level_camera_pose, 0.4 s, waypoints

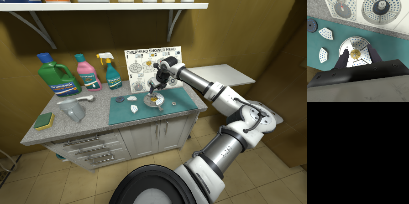R 9 410 538, -28 90 33, 77 0 64, 56. Camera 500, 0 70 72, 100 0 0
R502602385472590533577500564056

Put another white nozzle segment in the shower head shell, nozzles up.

R477605384461591513534501594056
